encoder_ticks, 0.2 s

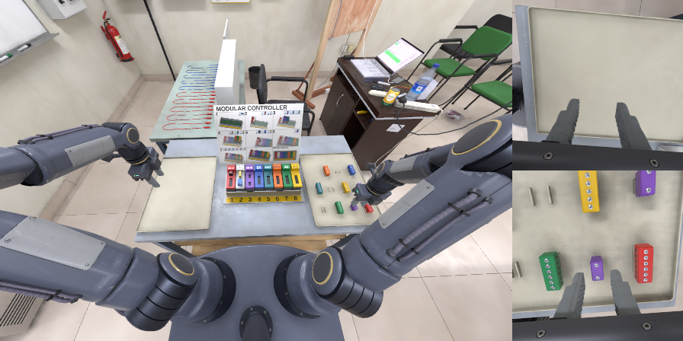R joints 23 23 -20 112 -14 33 -30, 333 -444 67, 0 0 -100, 0 -100 0, 30. L joints 47 19 37 103 -36 62 -84, 412 357 181, 0 0 -100, 100 0 0, 42. Torso joints 526. Base. Head -2 54. Camera 45 -3 729, 58 -2 -81, -4 -100 0
2313,2310,1824,3323,1894,2429,1707,30,2580,2264,2473,3222,1644,2755,1088,42,526,0,0,2048,2023,2667

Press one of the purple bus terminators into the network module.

2309,2309,1823,3326,1892,2428,1711,30,2579,2264,2473,3222,1644,2755,1088,42,526,0,0,2048,2023,2667
